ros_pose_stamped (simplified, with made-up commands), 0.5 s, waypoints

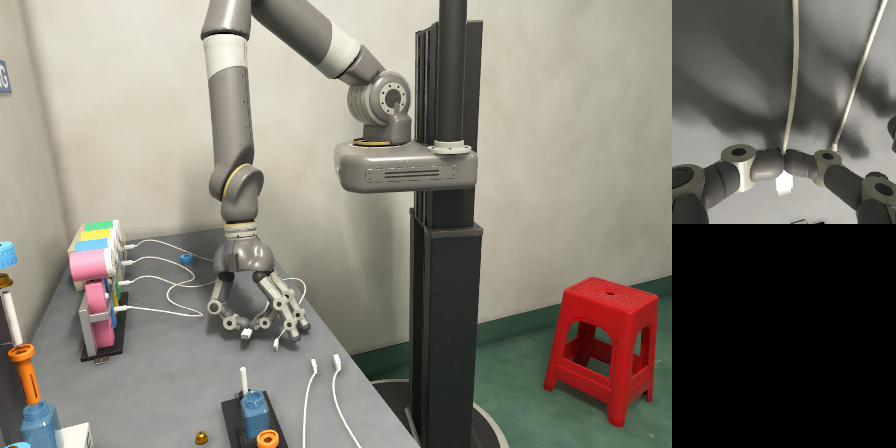R 361 297 27, -3 23 -97, -98 17 6, 0, tips 0 -12 158, 30 100 174, 0 8 161, -30 93 177. Base. Camera 234 1105 462, -6 -96 -28, -100 7 -4
pose: {position: {x: 0.3607, y: 0.2974, z: 0.0265}, orientation: {x: -0.638, y: 0.761, z: 0.095, w: 0.063}}
gripper: {position: 0.0000}
thumb: {thumb_x: 0.0000, thumb_y: -0.0116, thumb_z: 0.1577}
index: {index_x: 0.0303, index_y: 0.1001, index_z: 0.1743}
middle: {middle_x: 0.0000, middle_y: 0.0083, middle_z: 0.1608}
ring: {ring_x: -0.0303, ring_y: 0.0930, ring_z: 0.1768}
base: {forward: 0.0000, left: 0.0000, turn_left: 0.000}

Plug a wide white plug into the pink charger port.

pose: {position: {x: 0.3609, y: 0.2975, z: 0.0081}, orientation: {x: -0.638, y: 0.761, z: 0.095, w: 0.063}}
thumb: {thumb_x: 0.0000, thumb_y: -0.0026, thumb_z: 0.1523}
index: {index_x: 0.0303, index_y: 0.0991, index_z: 0.1749}
middle: {middle_x: 0.0000, middle_y: -0.0072, middle_z: 0.1509}
ring: {ring_x: -0.0303, ring_y: 0.0941, ring_z: 0.1761}
